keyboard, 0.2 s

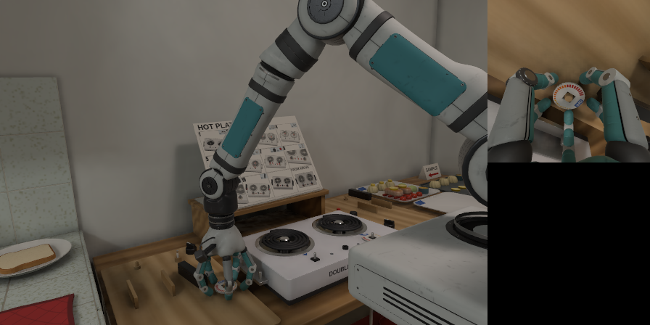R -64 421 713, 0 100 0, -20 0 98, 66, tips 0 -41 147, 39 -13 146, 24 33 146, -24 33 146, -39 -13 146. Base. Camera 446, -1 18 98, 100 5 0

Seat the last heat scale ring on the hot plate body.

> x4 thumb 0 4 0 index -3 1 0 middle -1 -2 0 ring 2 -2 0 little 3 1 0
